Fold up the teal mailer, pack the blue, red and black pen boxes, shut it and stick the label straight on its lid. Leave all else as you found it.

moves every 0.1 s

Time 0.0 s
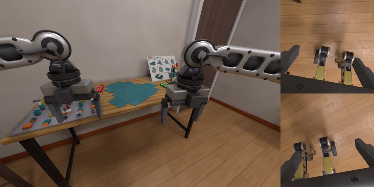C526 R533558315500600500599500515110e601514293 L449553314500600500599500515110e392510271 E491527

hold
R500498500 L500498500
R500494500e500494500 L500493500e500494500
R500487500e500487500 L500487500e500487500
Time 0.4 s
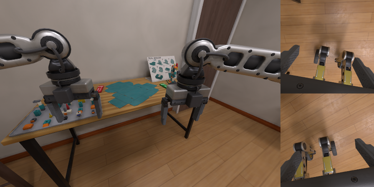C526 R533557315500600500599500515110e601515293 L449553314500600500599500515110e392511271 E491527

R500482500e500481500 L500482500e500481500
R500477500e500478500 L500478500e500479500
R500474500e499477500 L500474500e501477500
R500477500e499479500 L500477500e501478500
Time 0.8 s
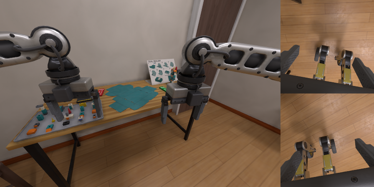C526 R533556315500600500599500515110e601515293 L449551314500600500599500515110e392511271 E491527

R500480500e500481500 L500480500e500480500
R500481500e500481500 L500481500e500481500
R500482500e500481500 L500482500e500482500
R500481500e500481500 L500481500e500482500
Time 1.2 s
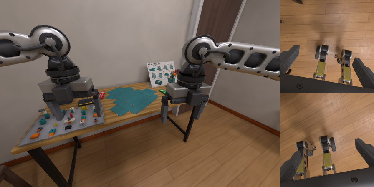C526 R533556315500600500599500515110e601515293 L449551314500600500599500515110e392511271 E491527

R500482500e500481500 L500482500e500482500
R500482500e500482500 L500482500e500481500
R500482500e500482500 L500482500e500481500
R500482500e500482500 L500482500e500481500
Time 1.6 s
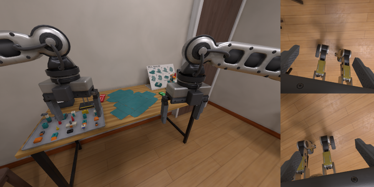C526 R533556315500600500599500515110e601515293 L449551314500600500599500515110e392510271 E491527

R500481500e500481500 L500482500e500482500
R500482500e500482500 L500482500e500482500
R500483500e500482500 L500482500e500482500
R500484500e500483500 L500484500e499483500
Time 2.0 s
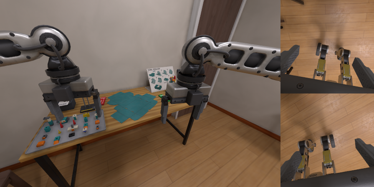C526 R533556315500600500599500515110e601515293 L449551314500600500599500515110e392510271 E491527

R500488500e501484500 L500488500e499484500
R500494500e501490500 L500494500e499490500
hold
hold
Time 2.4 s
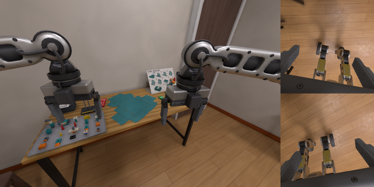C526 R533558315500600500599500515110e601514293 L449554314500600500599500515110e392510271 E491527

hold
hold
hold
E505512
E516537
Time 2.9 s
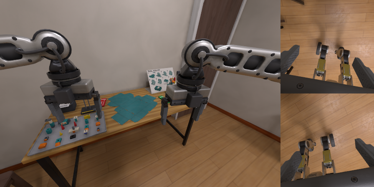C526 R534557315500600500599500515110e601514293 L450553314500600500599500515110e392510272 E491527

E527564
E533578
E529569
E519544
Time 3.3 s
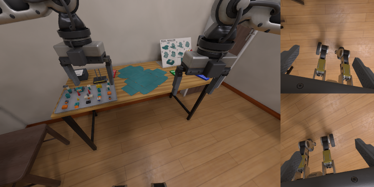C543 R543552313500600500600500503110e608508283 L460547322500600500600500503110e398504286 E498544

hold
hold
hold
hold
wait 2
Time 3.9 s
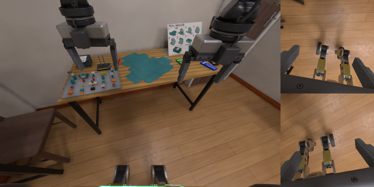C547 R546550312500600500600500500110e610507281 L463546324500600500600500500110e400503290 E500548

B501500498
B508500490
B520500478
R501501501 B533499464
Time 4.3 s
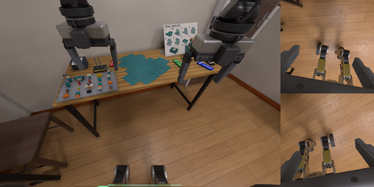C547 R546550313500600500600500500110e610507281 L463546324500600501600500500110e400503291 E500548

L501501503 B544498451
B552497441
B558496434
B561496429
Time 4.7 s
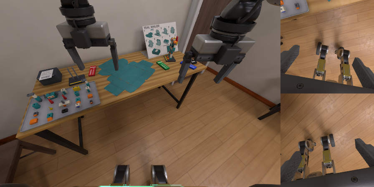C547 R546550312500600500600500500110e609507280 L463546324500600500600500500110e398503284 E500548

B562496428
R501500500 L501500500 B561496430
B557496434
B551497442
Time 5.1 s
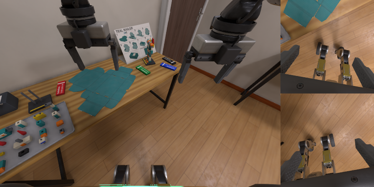C547 R546550312500600500600500500110e609507280 L463546324500600500600500500110e399503285 E500548

B542498452
B531499464
L499499498 B519499477
R499499499 B508500491
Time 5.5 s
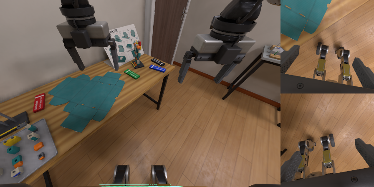C547 R546551312500600500600500500110e610507280 L463546324500600500600500500110e400503289 E500548

L499499498 B505500506
B510500519
B519501532
R499501502 L499501502 B528502543
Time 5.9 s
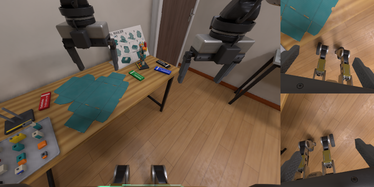C547 R546550312500600500600500500110e611507277 L463546324500600500600500500110e401503291 E500548

B535502554
B539502562
R500500501 B543502568
B545503572
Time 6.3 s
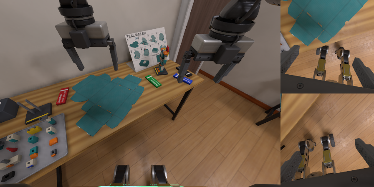C547 R546550313500600500600500500110e611507275 L462546324500600500600500500110e401503291 E500548

R499500501 L499501500 B546503574
B545503573
B543503569
B540503564
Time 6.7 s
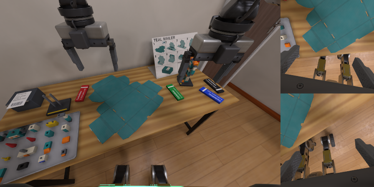C547 R546550313500600500600500500110e611507276 L462546324500600500600500500110e401503290 E500548

B535502557
R500500499 L500499500 B529501547
B522501535
L501499499 B514500523
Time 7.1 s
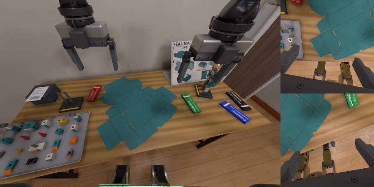C547 R546550312500600500600500500110e610507279 L462546324500600500600500500110e400503290 E500548

R501500499 L501500499 B506500511
hold
hold
hold
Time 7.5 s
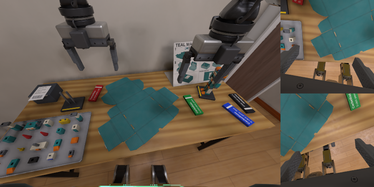C547 R546550312500600500600500500110e610507281 L463546324500600500600500500110e400503290 E500548

R500500500 L500500501
hold
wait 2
R499500500
R497502501499501502500
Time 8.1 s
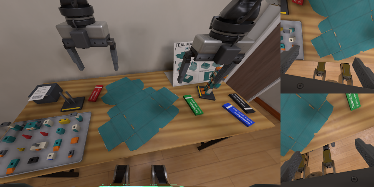C547 R546550312500600500600500500110e610507281 L463546324500600500600500500110e400503290 E500548

R493503502499503504500
R489505503498505506500
R485506504497507508500
R481507506496509511500
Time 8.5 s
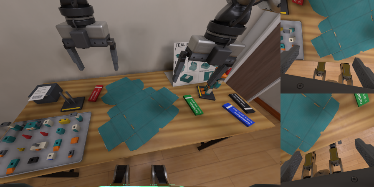C547 R541552314491600497599509493110e609509282 L463546324500600500600500500110e400503290 E500548

R477508508496511513500
R474508510495514515500
R472507511493516517500
R470507514491518518500
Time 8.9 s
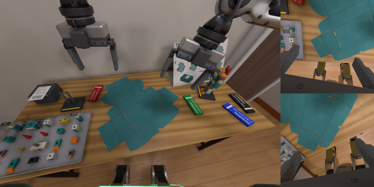C547 R530556318468595493591529471110e609514285 L463546324500600500600500500110e400503290 E500548

R468506518490521519500
R467505522489523520500
R468505525487525522500
R471505531485528523500
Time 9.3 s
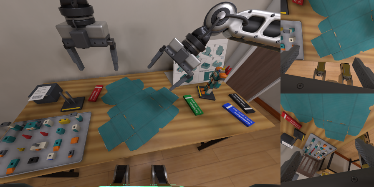C547 R516558327439579494564544437110e607521288 L463546324500600500600500500110e400503290 E500548

R475505537483531523500
R479506542481533524500e497521504
R484508546479534525500e497520503
R492510551477536526500e496523503
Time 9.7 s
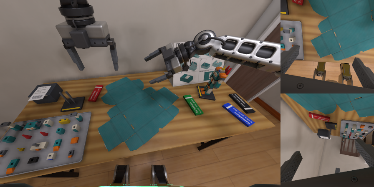C547 R506561345415552511509534406110e605531290 L463546324500600500600500500110e400503290 E500548

R500512555475538527500e495527502
R506514557472540529500
R511515558468541532500
R514514556464540536500
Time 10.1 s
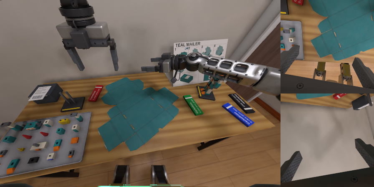C547 R508567370415526546448482416110e602542292 L463546324500600500600500500110e400503290 E500548

R511509549463537538500
R505504539465531537500
R499500529467524535500
R494499523469520533500e483502511
